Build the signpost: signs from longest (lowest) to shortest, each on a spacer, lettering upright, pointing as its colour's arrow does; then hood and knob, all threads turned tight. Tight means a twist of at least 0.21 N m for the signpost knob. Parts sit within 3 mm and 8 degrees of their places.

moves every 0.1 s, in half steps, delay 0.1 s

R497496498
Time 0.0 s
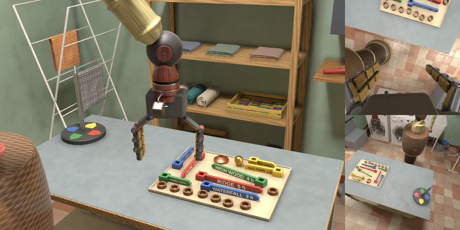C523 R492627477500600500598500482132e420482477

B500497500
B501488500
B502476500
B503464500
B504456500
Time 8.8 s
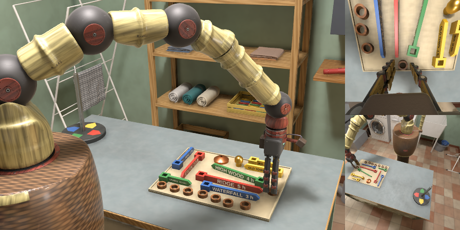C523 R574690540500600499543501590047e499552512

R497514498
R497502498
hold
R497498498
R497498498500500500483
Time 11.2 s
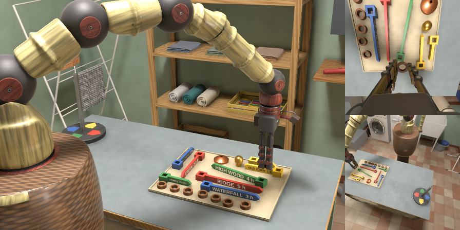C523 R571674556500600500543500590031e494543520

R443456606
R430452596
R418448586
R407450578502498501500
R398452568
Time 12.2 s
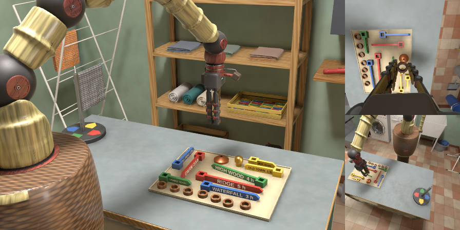C523 R530652600501600500543500590031e468520540

R388452550
R388452550
R388450550
R385452551
R385450551
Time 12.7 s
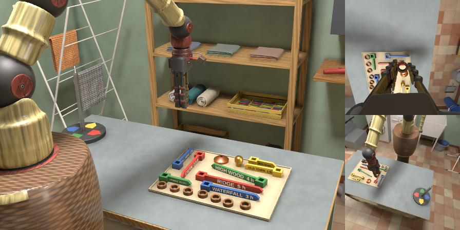C523 R501640613500600500543500590031e451509544

R386452549
R388450550500498500500
R388452550
R387452552
R388452550
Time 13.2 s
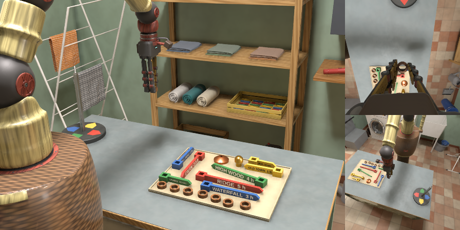C523 R472628627501600500542500591031e434501547

R388450550
R386452549
R388452550
R389452551
R389454551
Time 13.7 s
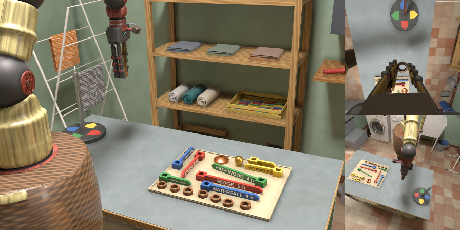C523 R443617640501600500542500591031e419498550

R388460553
R389464556
R390470559
R390480561
R395488562
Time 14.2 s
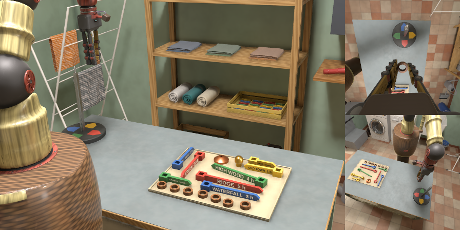C523 R414607655501600500542500591031e406501557

R406498559
R421502553
R439504541
R455502530
R472500516
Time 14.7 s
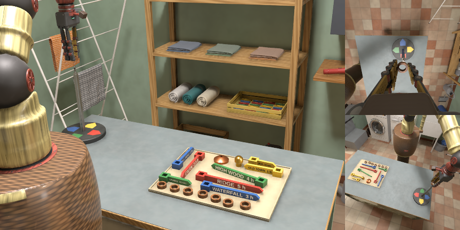C523 R391607670501600499542500591031e395513568

R487498506
R497496501
hold
hold
hold
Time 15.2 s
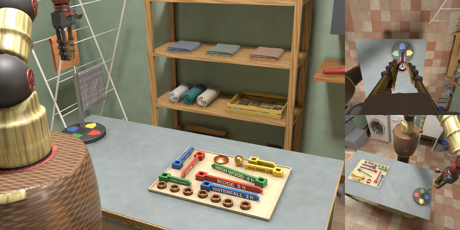C523 R387608673500600500542500591031e393516570

hold
R505496496
R506496494
hold
hold
hold
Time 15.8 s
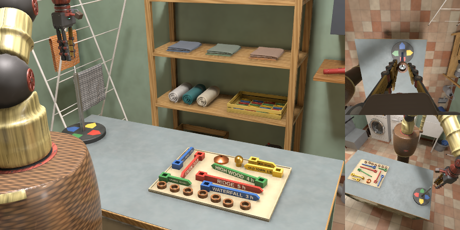C523 R387608673500600500542500591031e393516570

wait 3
R509504492
R519514488
R523528484
R522534485
R513538489
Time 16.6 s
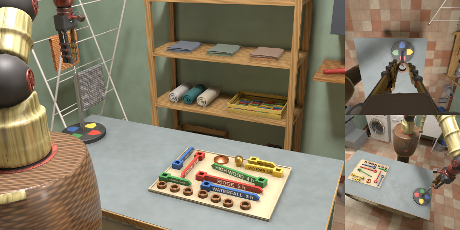C523 R390611672500600500542500591031e395516569

R506534494
R500526496500498500500
R502516497
R502506497
hold
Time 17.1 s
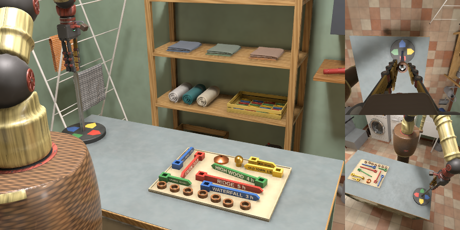C523 R391620671500600500541500591031e395518570

hold
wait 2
R502498497
R500502496
R500506496
R500508496
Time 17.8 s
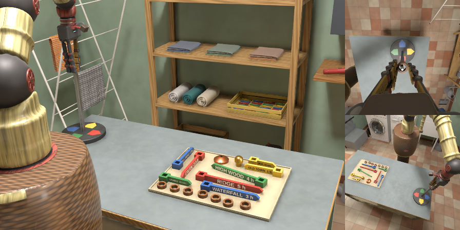C523 R391621671500600500541500591031e395518570

R502506497
R502506497
R502504497
hold
hold
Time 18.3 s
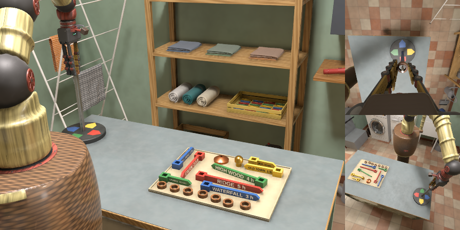C523 R391623671500600500541500591031e395519571

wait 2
R502502497
R502508497502500501500
R503520495503500506500
R505530496505500515500
R508540493511500525500
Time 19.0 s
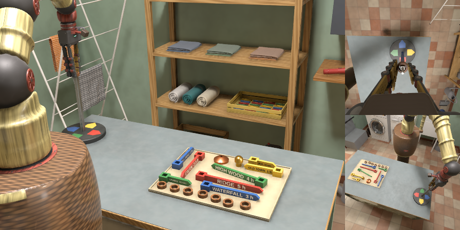C523 R391626671499600501541500591031e396520571

R508544493517500535500
R509544492520500542500
R509548492520500542500
R508558493516502532500
R506570494510500522500
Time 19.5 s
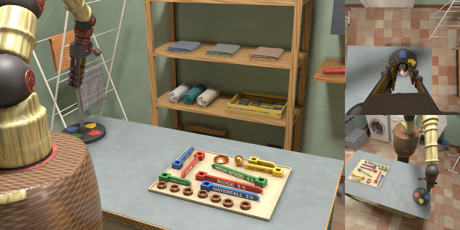C523 R392638670470594514541500591032e406520569

R503582495505500512500
R502590497501500505500
R500592496
R500592496
R502590497
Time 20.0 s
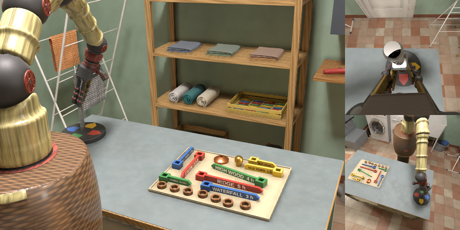C523 R393660670460590518541500591031e411533574

R503590495
R503586495
R500578496
R500560496
R499536497
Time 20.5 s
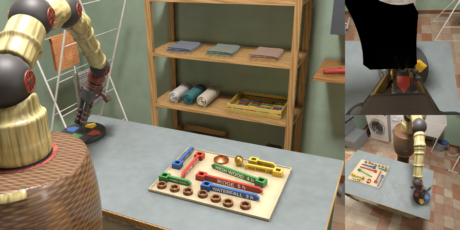C523 R393683670460590518541501591031e412551579

R501514498
hold
hold
R502496497
hold
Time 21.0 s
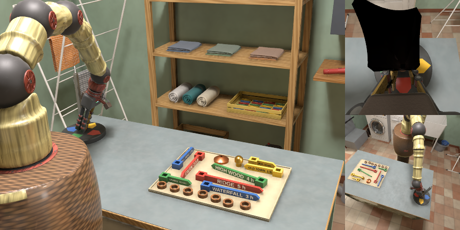C523 R393688670460590518542500591031e412555579

R502500497
R502504497
R500508496
R502496497
hold
hold
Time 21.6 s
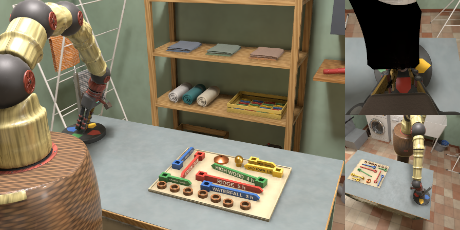C523 R393688670460590518542500591031e412556580

hold
hold
hold
R499496497500500500515
hold
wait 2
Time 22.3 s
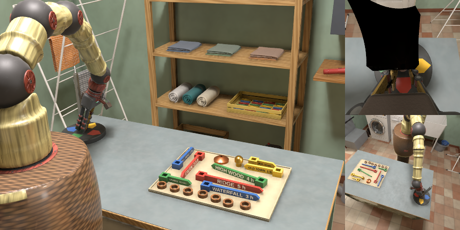C523 R393688670461590518542500591031e412555580

R502496497
hold
hold
hold
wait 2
R508492493
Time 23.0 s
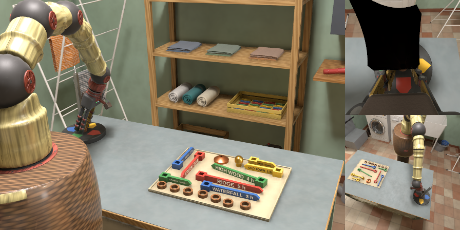C523 R393688670460590518542500591046e412555579

R519488488
R536478482
R553472473
R572466459499500497500
R584470442498500496497
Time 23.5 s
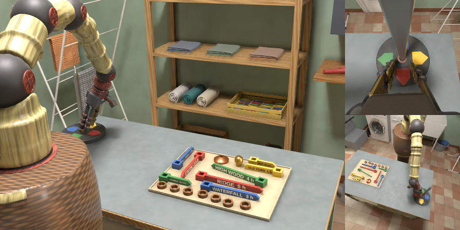C523 R401685666461590518542500591046e415551578

R595474432497500494500
R599484421495502493500
R602486416494502490500
R604490412494502490497
R606490413494500490500
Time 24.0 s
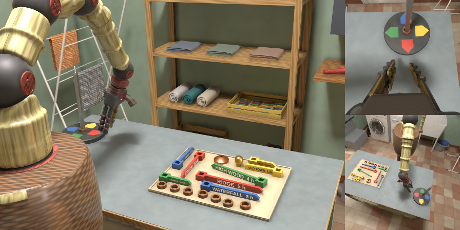C523 R426680648467593516543500590042e427539570

R604490412494500490500
R604488412493502489500
R604488412493502489497
R602488411493502489500
R603488414494502490500
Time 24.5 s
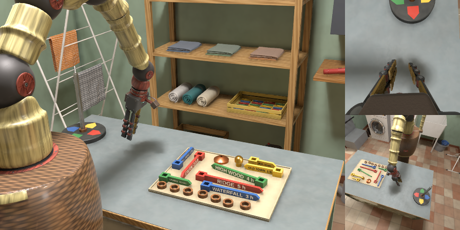C523 R453678626475596513544500590038e440530559

R603486414495502488500
R604488412494502487500
R604486412493502489500
R602488411493502489496
R603486414493502489500
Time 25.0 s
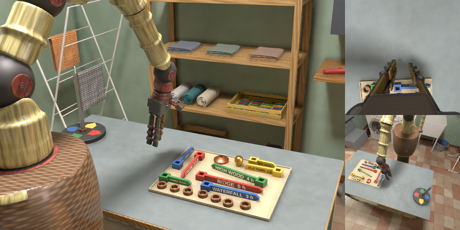C523 R479676604483598509546500589038e452524548

R601486413493502489495
R603486414494502487500
R603488414494502487500
R603488414493502489500
R603490414493500489497
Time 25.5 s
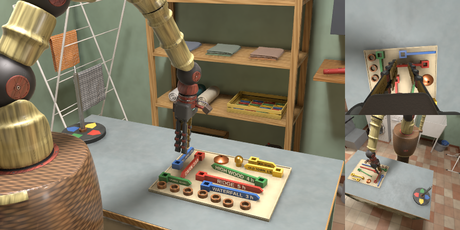C523 R506673582492600505548500588033e463521536

R599496416494500490500
R594502421494502490500
R586514427
R578522437
R563530447498500496500
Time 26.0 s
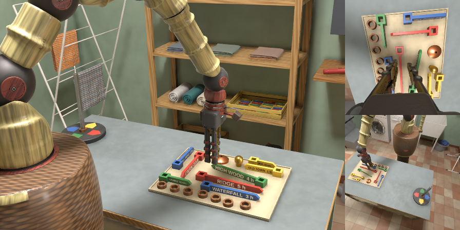C523 R530675562498600501548500587030e474523525

R552528458
R533522471
R520510482
R508502491
hold
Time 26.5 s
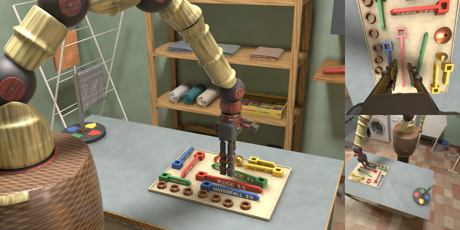C523 R541681554499600500549500587030e482531521

hold
hold
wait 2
R496496500
R493496500
hold
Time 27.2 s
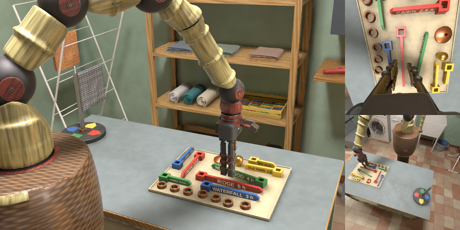C523 R541681554500600500549500587030e482531521

hold
hold
R498504499
R496512500
R493528500
R493540500
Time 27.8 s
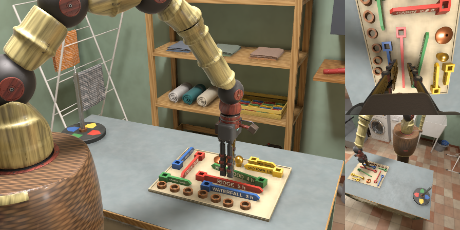C523 R540682554500600500549500587030e482532521

R494546499
R498538499
R497526498
R497512498
R498502499
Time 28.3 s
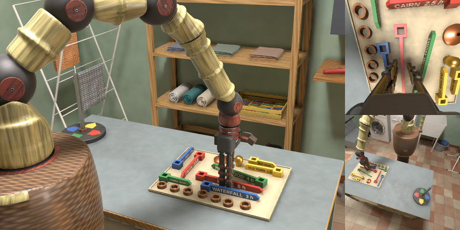C523 R540693554499600500549501587030e485540523

hold
hold
R498496499500500500470
hold
hold
hold
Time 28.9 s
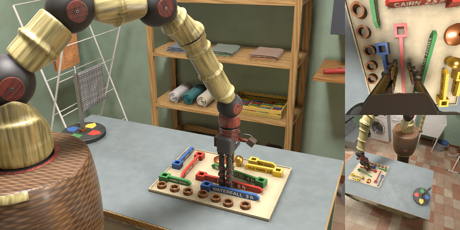C523 R540694554500600500549500587029e485540523

hold
hold
hold
hold
hold
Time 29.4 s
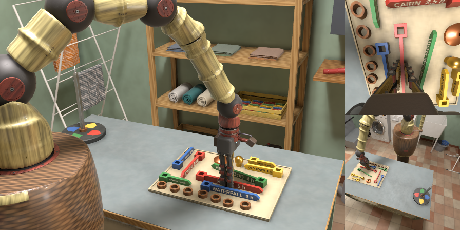C523 R540694554500600500549500587009e485540523

hold
hold
hold
R497486498
R497472498
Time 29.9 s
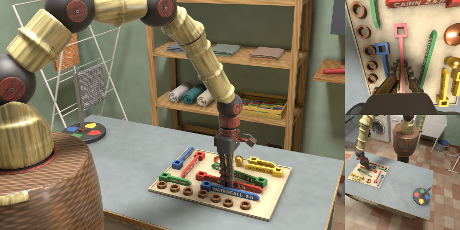C523 R540694554500600500549500587009e485540523

R496450500
R488434505
R472420516
R452418530
R430424545500498500500
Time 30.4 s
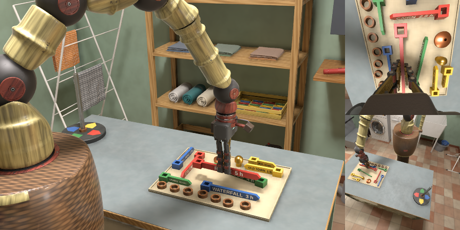C523 R536679556500600500549500587009e481530522

R413432558
R402438566
R397442570
R394444571501498503500
R395444569
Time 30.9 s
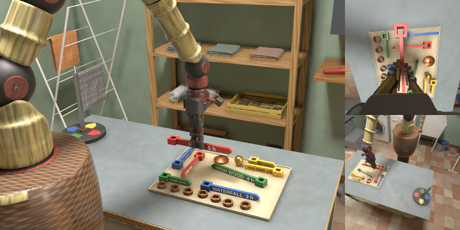C523 R513663573501600500548500588009e464514528

R395442569
R394442571499498502500
R394442571
R394444571
R394444571501498503500
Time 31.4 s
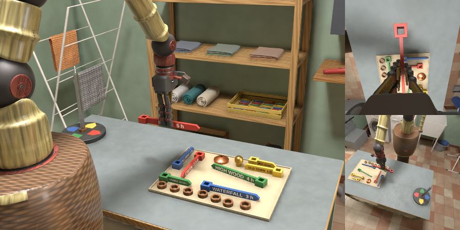C523 R487650591501600499547500589009e446503534

R394442571
R396442572502498501500
R396442572502498501500
R393444572
R395442573
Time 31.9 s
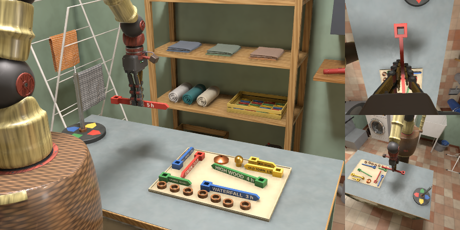C523 R460636609501600500545500589009e429496538

R394444571501498503500
R396444572
R396442572
R396444572500498500500
R397446570
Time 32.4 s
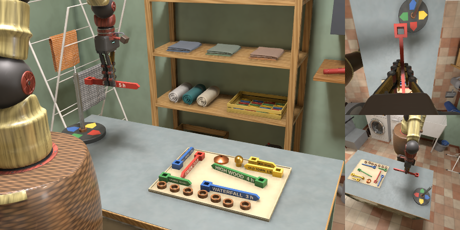C523 R433622628500600500544500590009e416494542

R396448572
R394454571501498503500
R394460571
R396472572
R396482572502498501500
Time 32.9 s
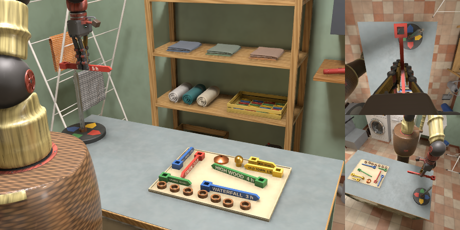C523 R406611647501600499543501590009e403497550

R401494567
R412502560
R433504544
R452502530
R472498516
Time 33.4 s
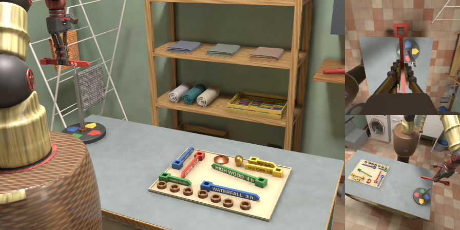C523 R383611663501600499542501591009e392508562

R486498508
R496498502
hold
R501496498
hold
hold
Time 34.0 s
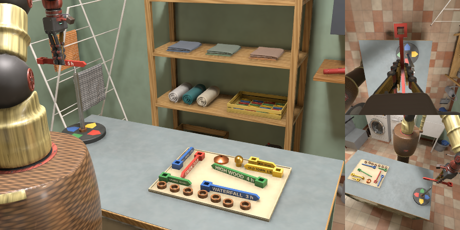C523 R380611665500600500542500591009e390511564

hold
R503496495
R506496494
hold
hold
hold
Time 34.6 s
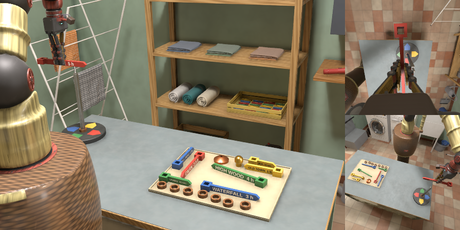C523 R380611665500600500542500591009e390511564

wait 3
R517496494
R533496491
R557496489
R577498487
R590500485
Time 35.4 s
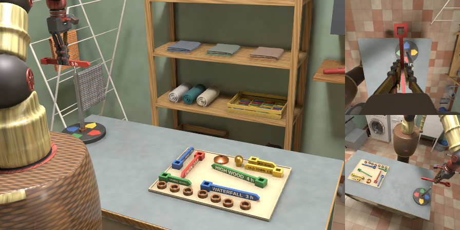C523 R386611664500600500542500591009e393509563

R591500486
R589498487
R582502485
R565510487
R547520490
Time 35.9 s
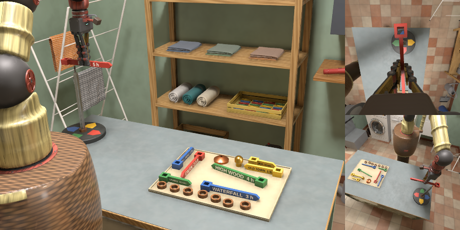C523 R408612661500600500542500591009e404507561

R525528493
R509532496
R501526498
R500516496
R502502497
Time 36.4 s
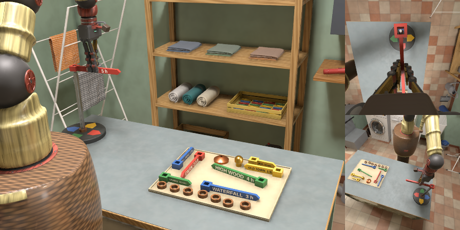C523 R414620660500600499542501591009e406510563

hold
hold
hold
R501498498
R499502497
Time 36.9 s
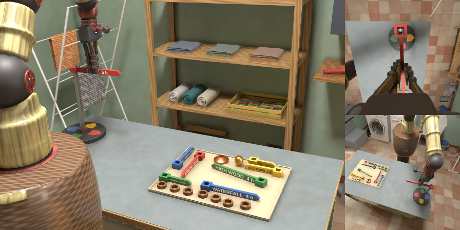C523 R415621660500600500542500591009e407510563

R499504497
R499506497
R502506497
R502508497
R502508497
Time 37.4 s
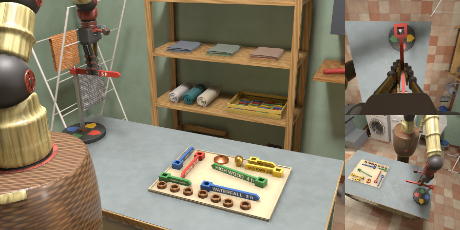C523 R414623660500600500542500591009e406511563

hold
hold
hold
R500504496
R502514497
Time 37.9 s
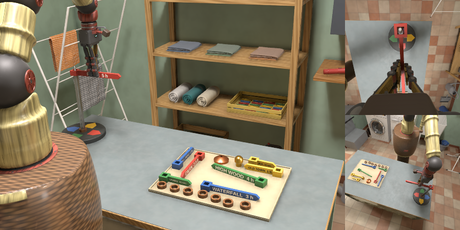C523 R414624660500600500542500591009e406512564

R502538497
R502560497
R500582496
R501588498
R502592497
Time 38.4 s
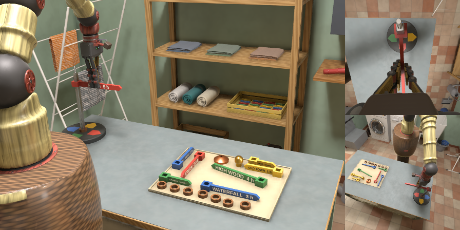C523 R414639660500600499542501591009e407518567

R502592497
R500594496
R500594496
R502594497
R502592497
